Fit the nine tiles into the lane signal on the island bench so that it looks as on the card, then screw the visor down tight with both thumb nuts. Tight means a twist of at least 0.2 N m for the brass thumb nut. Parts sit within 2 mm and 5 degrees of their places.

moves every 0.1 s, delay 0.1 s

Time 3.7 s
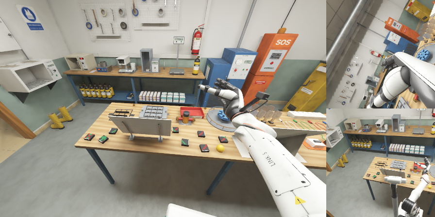C536 R560555376440484578578510562136t521485675i530648677m506649678r482650673l460647646e530542215

hold
B500501500
B499504498
R500500500 B497507497
B495511495
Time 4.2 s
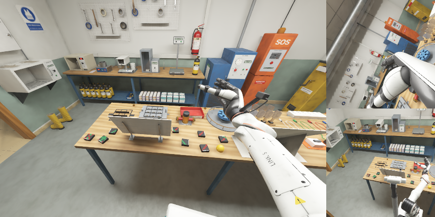C536 R560555376440484578578510562136t521485675i530648677m506649678r482650673l460647646e530542215

B494515493
B493519492
B491522491
B490526489
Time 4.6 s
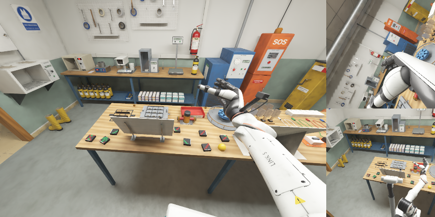C536 R560555376440484578578510562136t521485675i530648677m506649678r482650673l460647646e531542215

B489529487
B488532486
B486536484
B485539483
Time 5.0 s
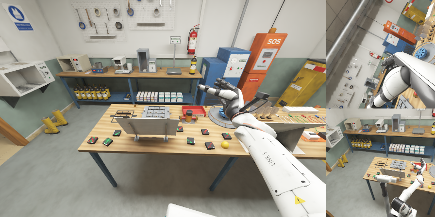C536 R560555376440484578578510562136t521485675i530648677m506649678r482650673l460647646e532542215

B484542482
B483545481
B482547479
B480550478
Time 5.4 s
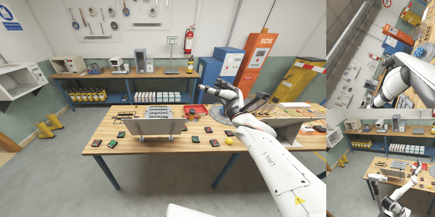C536 R560555376440484578578510562136t521485675i530648677m506649678r482650673l460647646e533542215

B479554477
B479556476
B478559474
B478559474
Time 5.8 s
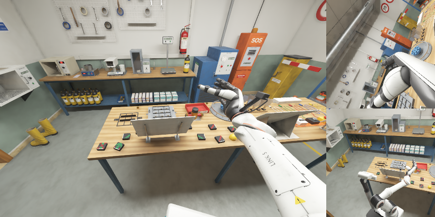C536 R560555376440484578578510562136t521485675i530648677m506649678r482650673l460647646e533542216

B477561473
B476564472
B476565472
B476567471
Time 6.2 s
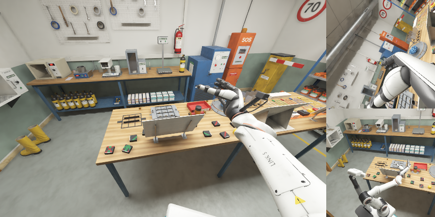C536 R560555376440484578578510562136t521485675i530648677m506649678r482650673l460647646e534542216

B475568471
B474568471
B474569470
B475569469
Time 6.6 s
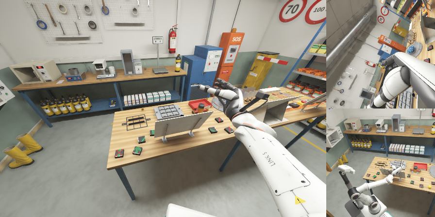C536 R560555376440484578578510562136t521485675i530648677m506649678r482650673l460647646e534542216

B474571469
B474571470
B474571469
B474570469
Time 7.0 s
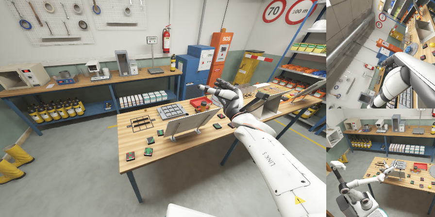C536 R560555376440484578578510562136t521485675i530648677m506649678r482650673l460647646e534542216

B474570469
B474570470
B474570470
B475567471
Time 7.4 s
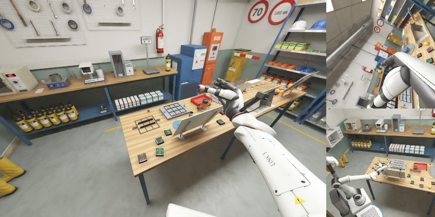C536 R560555376440484578578510562136t521485675i530648677m506649678r482650673l460647646e534542216

B475566471
B476564472
B477563473
B477562473
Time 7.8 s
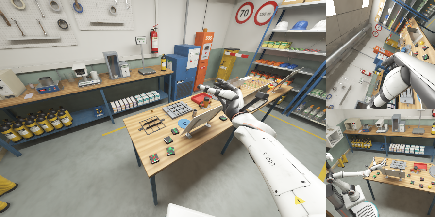C536 R560555376440484578578510562136t521485675i530649677m506649678r482650673l460647646e534542216

B478559474
B479557475
B479556476
B480553477
